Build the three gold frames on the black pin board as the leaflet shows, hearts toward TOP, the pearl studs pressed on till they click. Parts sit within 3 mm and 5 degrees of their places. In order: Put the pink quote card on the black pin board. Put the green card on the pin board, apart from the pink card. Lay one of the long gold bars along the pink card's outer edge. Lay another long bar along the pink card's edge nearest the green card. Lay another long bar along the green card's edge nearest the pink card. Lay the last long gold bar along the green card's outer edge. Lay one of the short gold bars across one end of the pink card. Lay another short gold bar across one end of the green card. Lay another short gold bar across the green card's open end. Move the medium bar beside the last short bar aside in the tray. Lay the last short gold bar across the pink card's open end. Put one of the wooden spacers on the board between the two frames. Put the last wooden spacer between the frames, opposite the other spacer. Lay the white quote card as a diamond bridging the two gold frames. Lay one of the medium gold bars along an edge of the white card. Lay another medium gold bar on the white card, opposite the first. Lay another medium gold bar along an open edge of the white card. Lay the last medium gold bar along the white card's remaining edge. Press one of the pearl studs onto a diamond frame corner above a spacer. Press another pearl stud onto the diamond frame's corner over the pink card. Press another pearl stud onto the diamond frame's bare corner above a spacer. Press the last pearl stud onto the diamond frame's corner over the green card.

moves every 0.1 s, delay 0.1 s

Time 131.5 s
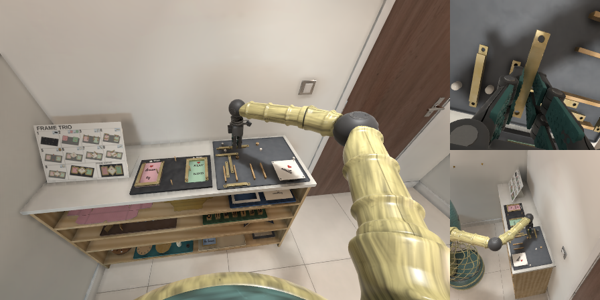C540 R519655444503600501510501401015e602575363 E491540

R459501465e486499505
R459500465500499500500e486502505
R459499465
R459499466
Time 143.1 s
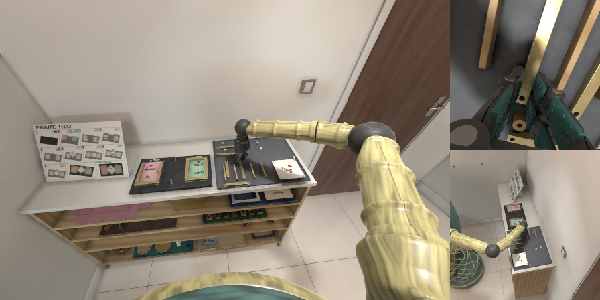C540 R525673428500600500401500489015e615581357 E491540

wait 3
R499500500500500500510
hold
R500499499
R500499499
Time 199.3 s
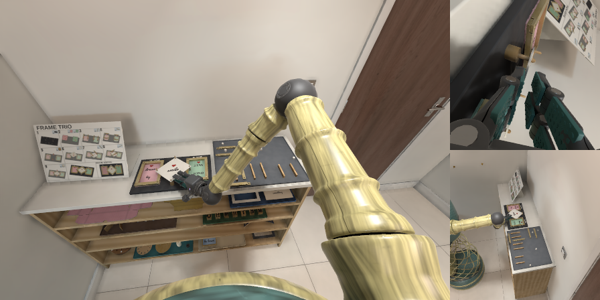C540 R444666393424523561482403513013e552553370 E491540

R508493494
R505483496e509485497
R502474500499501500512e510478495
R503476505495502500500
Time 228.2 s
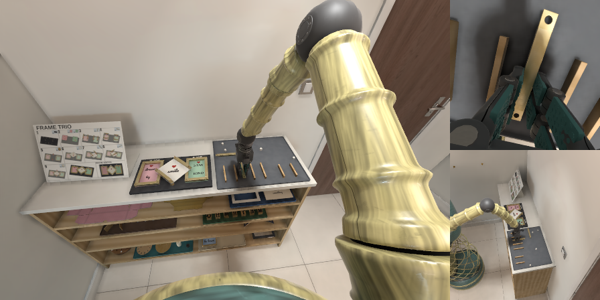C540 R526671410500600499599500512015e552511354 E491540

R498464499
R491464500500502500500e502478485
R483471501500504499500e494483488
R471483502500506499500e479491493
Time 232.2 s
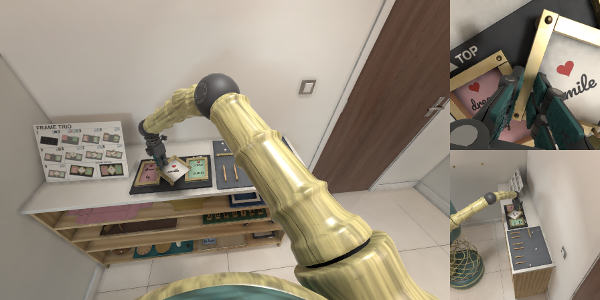C540 R417665417502600502578499438015e496544353 E491540

R500503500
R500502500499500501500
hold
R501500500
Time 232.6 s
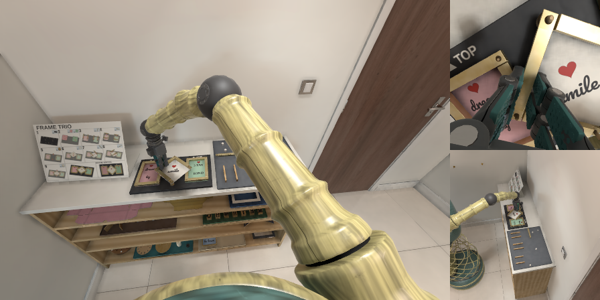C540 R417666417501600500578499438015e497546354 E491540

hold
hold
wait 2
R500499500500500500510
hold
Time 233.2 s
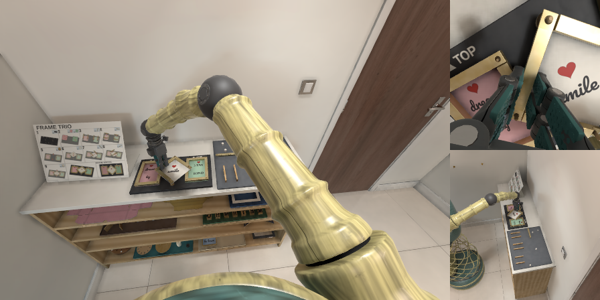C540 R417666417501600500578499438015e498546354 E491540

hold
hold
R500497500
R500491500
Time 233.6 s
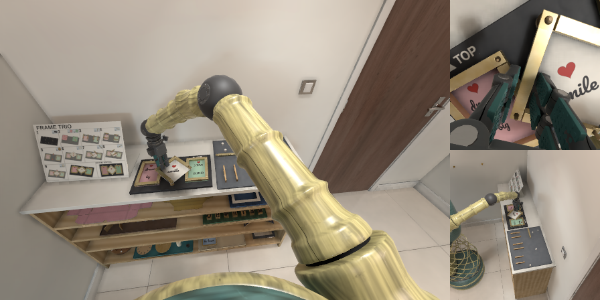C540 R417666417501600500578499438025e498546354 E491540

R500481500
R502472500e507482498
R508471503500502500500e511481500
R517479506500505500500e513484502
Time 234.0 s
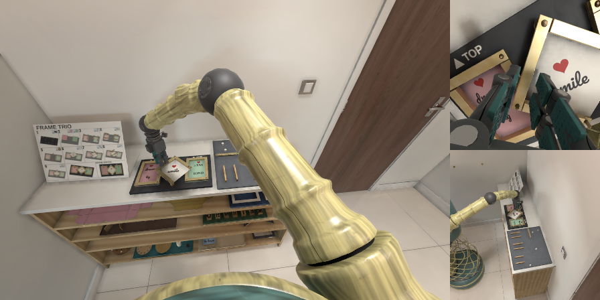C540 R417658417501600500578500438025e499540354 E491540

R528490510499507500500e518486503
R539497514499510500500e524488506
R546501517500513500500e528489508
R549503518500513500500e529491508
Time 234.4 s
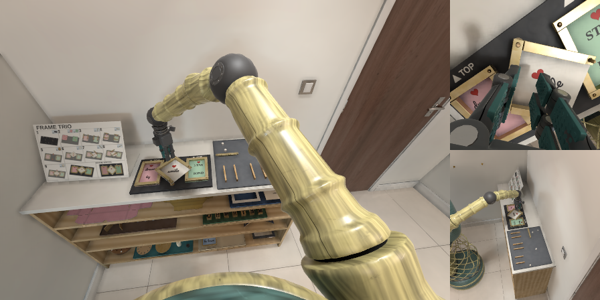C540 R429652421501600500571499430025e508533355 E491540

R551503518500513499500e529492507
R551503518500514499500e529493506
R552502519500514500500
R551502519500514500500
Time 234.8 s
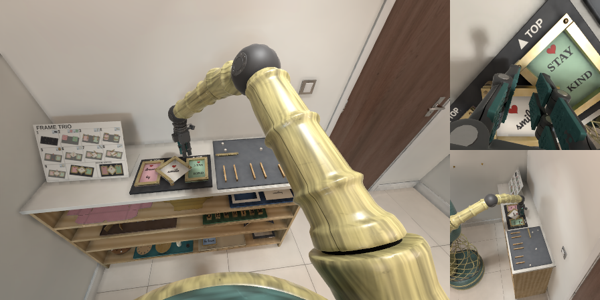C540 R448654428501600500557499418025e521530358 E491540

R551503518500514500500
R551504518500513499500e528498505
R551503519500513499500e529500505
R552503519500514500500e528500504
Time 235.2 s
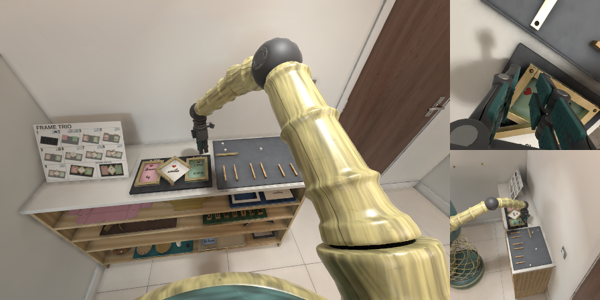C540 R471655436500600500538500408025e533527360 E491540

R548503517500513500500e525501504
R543504515500512500500e521503504
R532510512500509499500e513506503
R520516507500505499500e507511505
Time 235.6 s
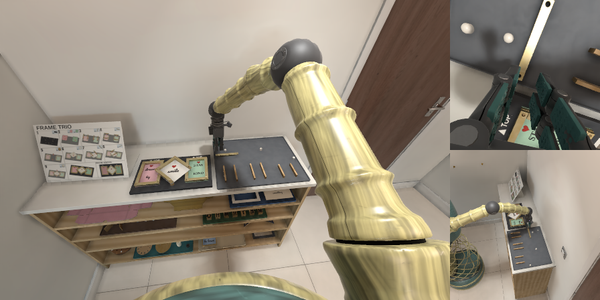C540 R495657445500600499517499401025e544528362 E491540

R508519503
R503517501500501500500
R500511500
hold
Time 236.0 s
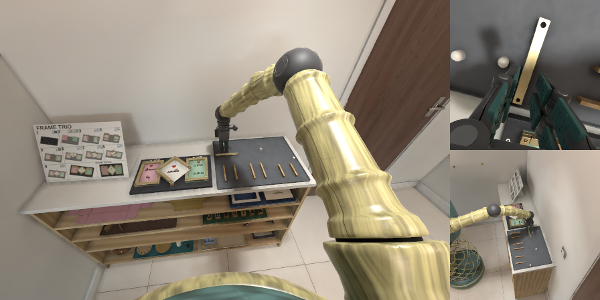C540 R501665447501600499512499401025e546533364 E491540

R499500499
hold
R500500500
R499502500
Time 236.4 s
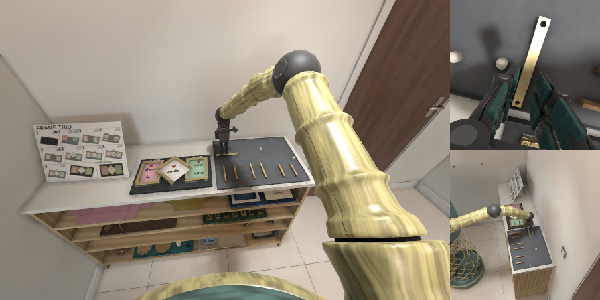C540 R500666447501600499512499401025e546534364 E491540

R499507499
R499510499
R500513500
R501513500
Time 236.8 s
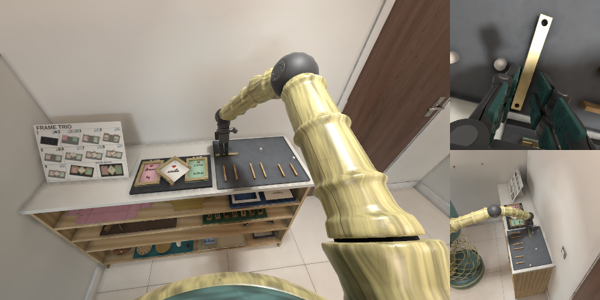C540 R500668447501600499512499401025e545536365 E491540

R501511499
R500506500501500500500
R499502500
hold
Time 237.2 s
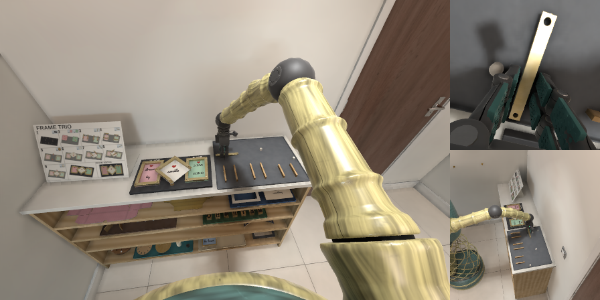C540 R501673447501600499512499401025e544539366 E491540

hold
R500500500500500500475
hold
hold
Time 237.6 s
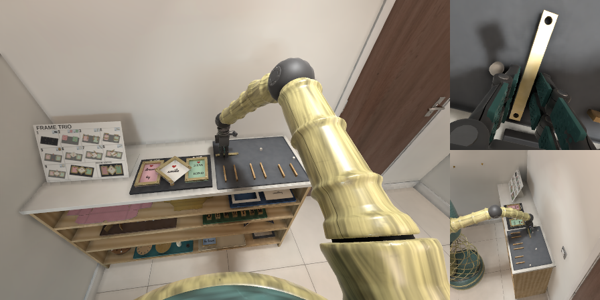C540 R501674447501600500512500401024e544539366 E491540

hold
R500496500
R500489500
R500478499e505486496
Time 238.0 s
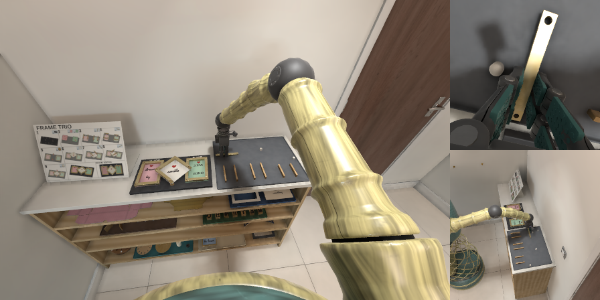C540 R501673447501600500512500401015e544538365 E491540

R499466499e507479493
R496463496500498500500e504475491
R490467491500496499500e500476491
R481478484499493499500e494481492
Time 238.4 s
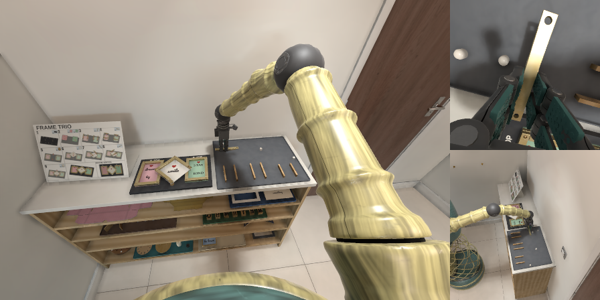C540 R500662446500600500512500401015e546529362 E491540

R471489476499489499500e487485492
R463495470500487499500e482487492
R459498466500485499500
R458498465500484500500
